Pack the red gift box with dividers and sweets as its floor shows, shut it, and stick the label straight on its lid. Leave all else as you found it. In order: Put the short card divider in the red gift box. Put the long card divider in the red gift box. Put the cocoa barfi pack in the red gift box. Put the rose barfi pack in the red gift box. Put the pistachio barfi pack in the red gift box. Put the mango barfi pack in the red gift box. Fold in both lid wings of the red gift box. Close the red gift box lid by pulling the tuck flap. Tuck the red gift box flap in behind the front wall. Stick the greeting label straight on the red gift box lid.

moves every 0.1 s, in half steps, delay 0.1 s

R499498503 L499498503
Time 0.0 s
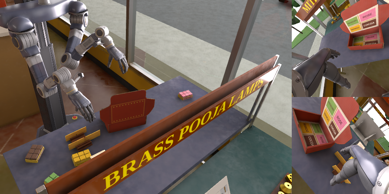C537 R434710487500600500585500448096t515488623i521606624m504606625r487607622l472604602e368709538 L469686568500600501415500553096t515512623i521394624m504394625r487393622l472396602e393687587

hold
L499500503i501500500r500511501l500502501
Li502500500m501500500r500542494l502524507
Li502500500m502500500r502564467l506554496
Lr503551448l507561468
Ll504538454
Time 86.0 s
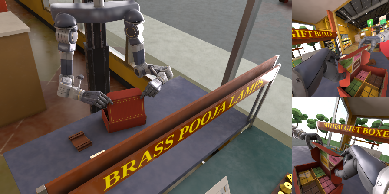C537 R465697494574566509562436454023t513520624i515574625m506544574r490540566l479539559e390713566 L511697513440566454513564576025t514481625i515427625m507456574r490460566l479461559e510712614

R491530528490490493500t503522494i503477493m500500497r500500497 L489530529487510499500t500498500i500501500m500500501r499500500l501500500
R492536526491492495500t502516496i502481495m500500497r500500497l501501498 L489532525490508498500t500493499i500505499m499500500r500500499
R490540522492494497500t501506499i501490498r500500498l500500498 L490532522492506497500t501488498i501509498m500500497r500500498l500500498
R489540520t499500500i499499500m500500501r500500501l500500501 L491534519t502482496i502514496r500500497l500500497
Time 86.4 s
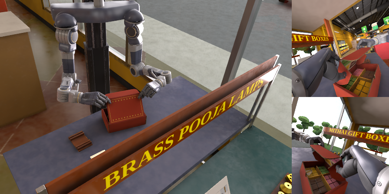C537 R463703501579561509560428465006t515533622i516564623m506544570r490540562l479540556e393714574 L508704519437562452519571567022t515480625i515430625m506456574r490460566l479461559e503713617

R492542517497498503500t499497500i500502500 L492536517498502496500t502489498i501507499m500500497r500500497l501500497
R495544513498496505500i500502500m500500502 L493538514500504496500t501496499i500503500m500500497r500500497l501499498
R496540511t499499500 L495536513503504497500t501499500i500501500m500500497r500500497l500499498
R499524507 L497522508t501499500m500500497l500500498
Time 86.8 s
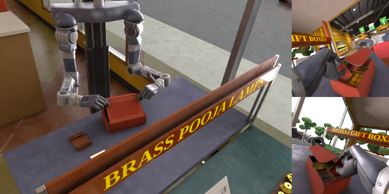C537 R461711504578562509561427469009t515531622i516566624m506544571r490540563l479540557e395714579 L507711523437562452522573565011t515472623i516436624m506456570r490460562l479461556e498714619

L498508501t501499500i499500500m500500497r500499498l500499498
Lt501500501i499499501m500500499
Rt500502500i499500501 Lm500500501r500499500l500500501
R500500500501498502500t500494503i498504502m500500502r500500502l500500502 L498500501t501501500i500499500m500500502r500499501
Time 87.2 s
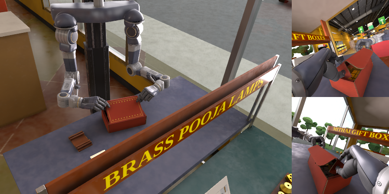C537 R460714505578562510562428469010t514530622i516566624m506544571r490540563l479540557e395714580 L506714524438563453523572565012t514473624i516435624m506456566r490460560l479459554e498714619

R497500497503488507500t501493503i499505502 L500498500502504499500t501500500m500500501r500500501l500500501
R494500492506476513500t501491502i500505500m500500502r500500502 L504496498504508500500t500500499i500501499m500500499r500501500l500500499
R493498488507476516500t501493501i500502500m500500502 L505494498506510499500t500502500i500499500r500501499
R492496492510484518500t501496500i500499499l500499501 L505494498505510498500t500503500i500497500r500500499
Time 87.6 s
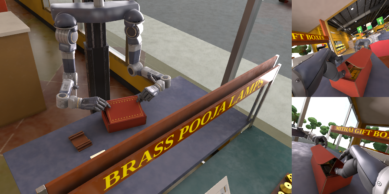C537 R460714505573566518568432474019t515524625i515571626m506544573r490540565l479540559e392714573 L507714524436564456525571566013t514474624i516434624m506456567r491459560l478460555e500714618

R496494500513498520500i500501500 L505494498503512497500t500503500
R498492505515510524500 L508492499505512496500t500503500m500500501r500500501l500500501
R499490507516516526500t500501499 L510492487509506490500t500504500i499496500m500500504r500500503l501501502
R501492506516518526500t500500499i500501500 L509494472514498483500i500496501m500500506r500500504l501502503e545490487
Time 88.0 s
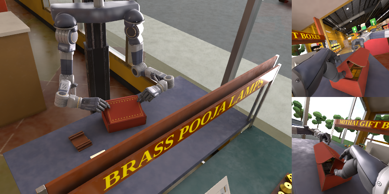C537 R459713504561574528579446470024t515520625i515573625m506544574r490540566l478539560e390713566 L509713523434567465533567566018t514477624i516431624m506456567r491460560l478460554e508713615

R500492504516518526500 L509494461517494475500t501503501i500496501m500500505r500500504l501501503
R500492504516518526500t500498500i500502500e491496489 L511494456520492471500m500500504l500500502
R501490506516518526500 L510494452519490470500i500499500r499500502l500500502
R501490506516518526500t500497501i500503500 L510494452519490470500r499500502
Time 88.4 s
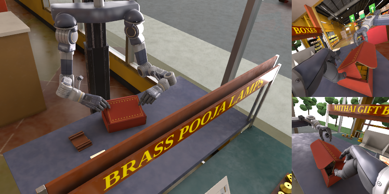C537 R458712505549582530582467454025t515520624i515575626m506544574r490540566l478539560e389713566 L512712515448581474541551575024t515481624i515427625m506457573r491460564l479461557e519710611

R501490508514516527500t500497500 L502496455515498469500l500500502
R501490508514516527500 L494500457509508470500r500500501
R501490506513514525500t500495500i500504500 L484504463501518473500
R499490507510514524500t500498500i500502500 L479508472498526477500
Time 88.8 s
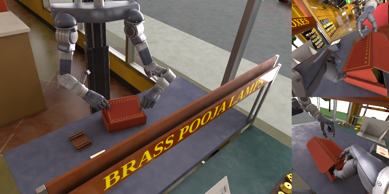C537 R458710507536587533580490440029t515516624i515578626m506544574r490540566l478539560e388711561 L513713505469593483550531581024t515481625i515426625m506457574r490460566l479461560e529703601

R500490509510512522500t500493500i500506500 L474510476497530477500
R500490509509510520500t500498500i500502500 L474508476495530478500
R501492506507508516500t500492500i500507500 L474508476495530478500
R501492506506506515500t500498500i500502500 L474508476495530478500
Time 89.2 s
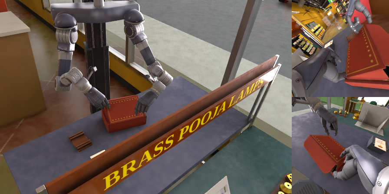C537 R458709508524590537574508433037t515511624i515583626m506544574r490540566l478539560e388709553 L509715499482598487571522567024t515481625i515426625m506457574r490460566l479461560e534697592

R507494510505510511500t500492500i500508500 L476508476495530478500
R515496513501516508500t500497500i500502500 L476510476497530477500
R523500518498526505500t500494500i500505500 L478520479496526482500
R531500521495532502500i500503500 L481534486498522486500
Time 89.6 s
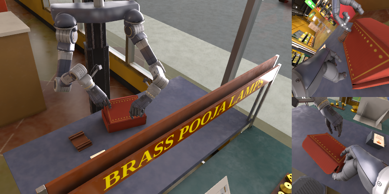C537 R459708510520590538566517427046t515505625i515589626m506544574r490540566l478539560e389708549 L504717493496599487587510548024t515481625i515426625m506457574r490460566l479461560e535691582

R536502523494534501500t500497500 L487540499498512490500
R536502523493534499500t500499500 L490536513498504496500e497512512
R526504515490522498500 L494522516
R512506503485508496500t500502500i500499500 L497506508
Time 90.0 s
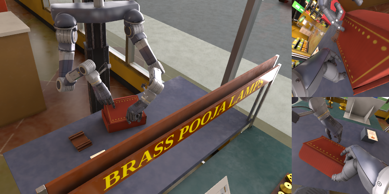C537 R467708514527592529546514412051t515502625i515592626m506544574r490540566l478539560e392710554 L501726492502599486592503538024t515481625i515426625m506457574r490460566l479461560e534691580

R505506498482500495500t500504500i500497500m500500499
R503508497482498493500t500501500i500500499m500500499
R505510496479498492500t500504500i500497500m499500500 L499500503
R505510498477498493500t500501500i500499500m500500501 Li499500500
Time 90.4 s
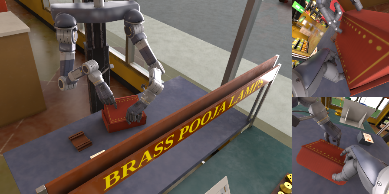C537 R470710513532593516544501410048t515504624i515590626m506544574r490540566l478539560e392712563 L501726493502599486592504538025t515481625i515426625m506457574r490460566l479461560e534691581

R505508498480500494500t500508500i500493501m500500499r500500499l500501499 Lt500499499
R505506496485500496500m500500497r500500498l501501498
R504506494488498499500t501508500i501494500m500500497r500500497l501500497
R503506492491498500500t501508500i500496499m500500497l500500498 Lt501500500
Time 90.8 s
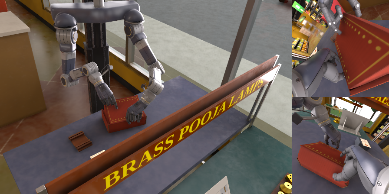C537 R471711512536593503544486411043t514506624i515585626m506544573r490540565l479539559e393714574 L501726493502599486592504538024t514480624i514426625m507457574r490460566l479461560e533691581

R503504492493500499500t501509500i500496499r500501498l500500498
R503504492491500500500t501509500i500497500
R502512499490500498500m500500499
R497520508491500495500t500509500i500498500r499500499
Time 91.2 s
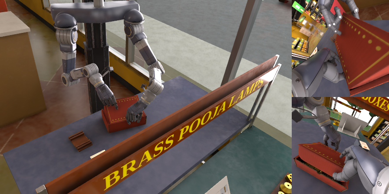C537 R471712510536593498545480413039t515508624i515580625m506544570r491541562l479539556e393714577 L501727493502599486592504538024t514480624i514426625m507457574r490460566l479461560e533691581

R494524511t500513499i500492499m500500498l500501499 Lt501501501
R495524513497502499500t500511499r500500499 Li501500500
R495522513503502503500t500507500i500492500 Lt502501501
R495518513511502506500t500505500i500492500m500500501
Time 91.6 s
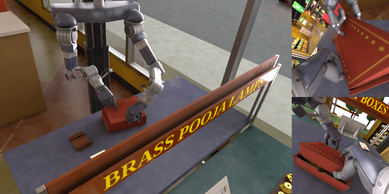C537 R471716511539592493544475414034t515513624i515582625m506544568r490541561l478540555e395713590 L501726493502599486592504538024t514481625i515426625m507457574r490460566l479461560e533691581

R495518513520502511500t500501500i500496500m500500501
R496522511528502514500t500499500i500499500
R495524509532500514500t500497500i500499500
R497524508532500514500t500496500i500499500m500500499 Lt501500499
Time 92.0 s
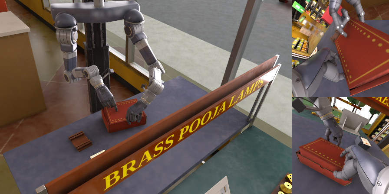C537 R470719514533594502544487411036t515514624i515586626m506544569r490541561l478540555e394714583 L501726493502599486592504538025t515481625i515426625m507457574r490460566l479461560e533691581

R498520505523500512500i500498500
hold
R498510505506500504500i500496500 Lt501500500
R498510505i499495500
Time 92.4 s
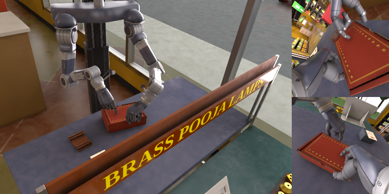C537 R470721514527595515544502410041t515510624i516589625m506544568r490541561l478540555e392714572 L501727493502599486592504538024t515480624i515426625m507457574r490460566l479461560e534691581

R498508505i499494500 L500498500i499500500
R498492505i499493500e492496471 L501482497
R497472503t500502500m500500506r500499505l500499504 L502460495t500498500i499502500
R494456485497500499500t500510500i500490500 L509444505501494506500t499496500i500505500
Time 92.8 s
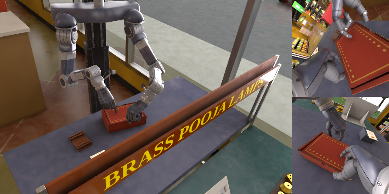C537 R470719515526595516544503410039t515509624i515584625m506544568r490541561l478540555e392714570 L502724492502599486592504538024t516480624i514426625m507457574r490460566l479461560e534691580

R488452464490498498500t500511500i500487500 L515436524500488515500t499496500
R482464440482496495500t500510500i500488500 L522444541503484521500t500496500i501505500
R478480420476496491500t500509500i500490500 L525458548504480524500t500499500i501501500
R474492411474496490500t500508500i500496500 L522472541503482523500t500493499i501508499m500500499r500500499l500500499
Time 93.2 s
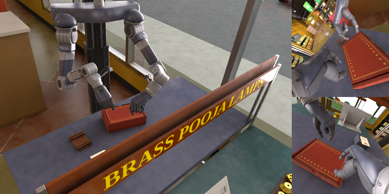C537 R467711504529595508546493411021t515521624i515571625m506543574r490540566l478539559e390712561 L505712498491599487587514547017t515476624i515431625m507457574r490460566l479461560e536691584

R472492407473496488500t500503500i500497500 L515480530504488518500t499500500i500501500m499500500r500499500l501500500
R474492406473496488500i500499500 L507488516502494510500t500496499i500504499r500500499
R474492406471496489500t501507498i501491498m500500499r500500499 Lt501488497i501512497m500500498r500500498l500499498
R472492407471496489500t500502500i500498500m500500501r499500500 Lt500500501i499500500m500500501r500501500l500499500
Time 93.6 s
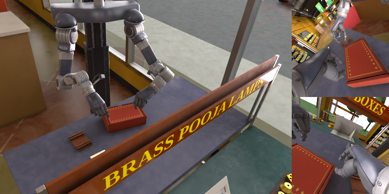C537 R462709482537592490547472417015t515525624i515567625m506543574r490540566l478539559e388711560 L508708503481597487581523554012t515472623i516435625m506457574r490460566l479461560e536695591

R473492409471498489500t501510498i501491498m500500499r500500498l501500499e480490474 L499500503i499495501r500500501l500500501
R475492408471498489500t500498501i499504501m500500501r500500501l501500501
R476492410474496490500
R476492410474496490500
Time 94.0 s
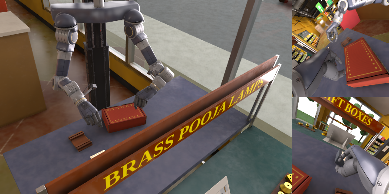C537 R457707461545585472546451426007t515531624i516563625m506543574r490540566l479539559e384709555 L508708503481597487581523554013t515473625i515433625m506457575r490460566l479461560e536695591

R476492410471496489500
R478494425476496491500
R484496444482498493500
R493496470
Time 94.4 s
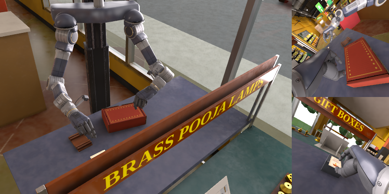C537 R452706441552575459544436438012t515528624i515566625m506543574r490540566l479539560e379704545 L507708503481597487581522554013t515473625i515433625m506457575r490460566l479461560e536695591

hold
hold
R500500504
hold
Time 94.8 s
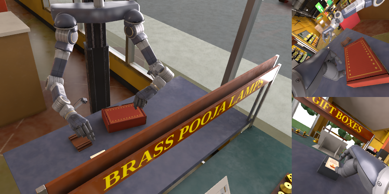C537 R452705439553573457544433440012t515528624i515566625m506543574r490540566l479539560e379703543 L508708503481597487581522554013t515473625i515433625m506457575r490460566l479461560e536695591

hold
R502510499496496495500
R503526497493492490500
R502538495493490484500
R503544492492490482500
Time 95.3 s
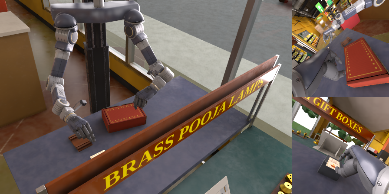C537 R452708438557570457543430442012t515528624i515566625m506543574r490540566l479539560e380704543 L507708503481597487581522554013t515473625i515433625m506457575r490460566l479461560e536695591

R505546491489490481500
R507544490488488481500t500502500i500498500
R512530482491492484500t500505499i500497499m500500499r500500499l500500499
R518516472493496490500t500501500i500499500m499500500
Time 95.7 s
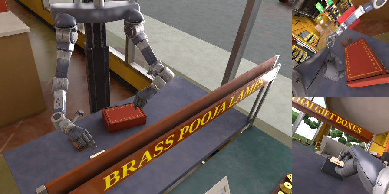C537 R454718436570558458537421451012t515528625i515566625m506543574r490540566l479539560e388705542 L508708503481597487581522554013t515473625i515433625m506457575r490460566l479461560e536695591

R522506471m500500501
R521500473m500500501
R512496484i500499500l500500501
R505496496i500499500r500500501
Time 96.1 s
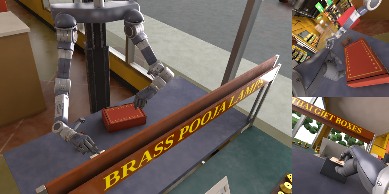C537 R459721429573554458534418454010t515529624i515565625m506543575r490540566l479539559e394700534 L508708503481597487581522554013t515473625i515433625m506457575r490460566l479461560e536695591

hold
Rt500503500i500498500
Rt500505500i500495500
Rt500505500
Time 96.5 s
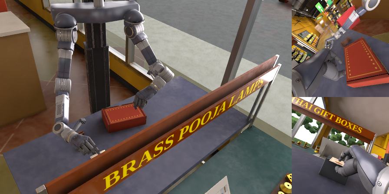C537 R459720429573554458534418454008t515530624i515564625m506543575r490540566l479539560e394699533 L507708503481597487581522554013t515473625i515433625m506457575r490460566l479461560e536695591

Rt500505500i501495500
Rt500505500i501495500
Rt500505500i501495500
Rt500505500i500495500
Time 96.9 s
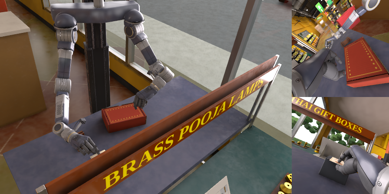C537 R459721429573554458534418454000t515537625i516557626m506543575r490540566l479539560e394699533 L508708503481597487581522554013t515473625i515433625m506457575r490460566l479461560e536695591

Rt500505500i500495500
Rt500503499i500498499
Rt500506498i501494498m500500499r500500499l500500499
Rt501510496i502490496m500500497r500500497l500500497
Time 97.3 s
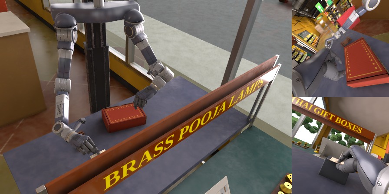C537 R459720429573554458534418454000t515539625i516555626m506543575r490540566l479539560e394699533 L507708503481597487581522554013t515473625i515433625m506457575r490460566l479461560e536695591

Rt501511496i502488495l501500497
Ri502488495m500500497r500500497
Rm500500497r500500497l501501498
Rm500500497r500500497l500500498
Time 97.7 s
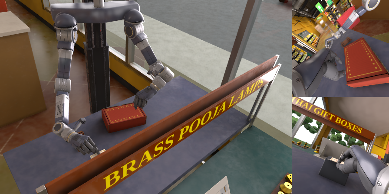C537 R459720429573554458534418454000t515541624i516555625m506544571r490540563l479539557e394699533 L508708503481597487581522554013t515473625i515433625m506457575r490460566l479461560e536695591

Rm500500497r500500497l500500498
Rm500500497r500500497l500500498
Rm500500497l500501498
Rt501508497m500500497r500501497l500501498
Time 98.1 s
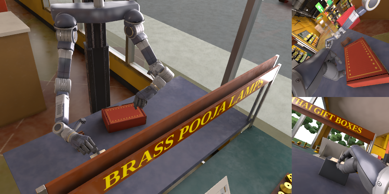C537 R459720429573554458534418454000t515541624i516555625m506544568r490540560l479540554e394699533 L508708503481597487581522554013t515473625i515433625m506457575r490460566l479461560e536695591

hold
R501488497m500500497l500501498
R504468494r499501499
R507454490e490488487
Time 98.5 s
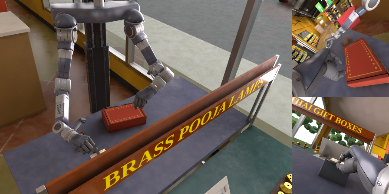C537 R460718428573554458534418454000t516542623i516553625m506544564r491541557l478541552e394699533 L507708503481597487581522554013t515473625i515433625m506457575r490460566l479461560e536695591

R509450490t499504499i501493498m500501499r499501499e489486485
R507448490t499501500i501496499m500501500r500502500e492488486
R508448492m500500501r500501501l500500501
R505442496m500500502r500500502l501499502
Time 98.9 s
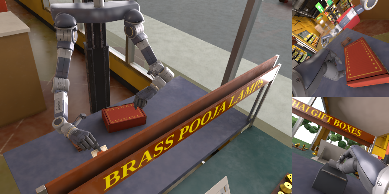C537 R461708425573554458534418454000t516541624i517553625m506545563r490542557l478542551e392697530 L508708503481597487581522554013t515473625i515433625m506457575r490460566l479461560e536695591

R503440501m500500503
R506448524500502500500m500500502
R513460555500504500500r500500501
R519480583500506500500e470538557
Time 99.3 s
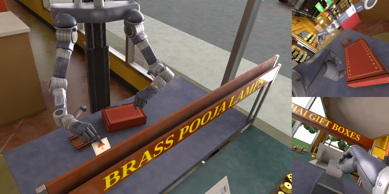C537 R463697428572554457534418453000t516541624i517553625m506544566r490542559l479541553e388697531 L508708503481597487581522554013t515473625i515433625m506457575r490460566l479461560e536695591

R523494597499506498500e474540570
R523502603499508498500t500504499i500495498
R525504602500508500500t500505498i500494497m500500499r500500499
R525502602500506500500t500507498i501493497m500500498r500501498l500501499
